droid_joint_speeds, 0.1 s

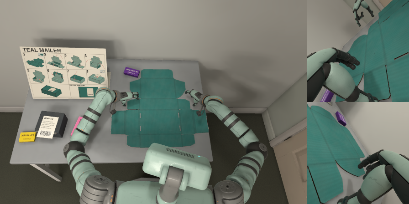R joints 61 55 -48 89 74 -45 22, 652 -169 827, 21 14 -97, 79 56 25, 49, tips 13 -2 104, 13 81 105, 5 37 62. L joints 48 41 -19 86 99 -75 -15, 608 164 828, 13 -22 -97, -48 84 -26, 71, tips 13 2 104, 18 -81 106, 4 -81 106. Torso joints 170. Base. Camera -9 98 1974, 48 -4 -88, 4 -100 7

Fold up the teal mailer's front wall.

[-0.08, -0.07, -0.02, -0.10, -0.06, 0.12, -0.11, 0.40, 0.000, 0.000, 0.000, 0.000, 0.000, 0.000, 0.000, 0.000, 0.000, -0.07, -0.07, -0.01, -0.08, -0.06, 0.08, -0.15, 0.12, 0.000, 0.000, 0.000, 0.000, 0.000, 0.000, 0.000, 0.000, 0.000, 0.000, 0.000, 0.000, 0.00]
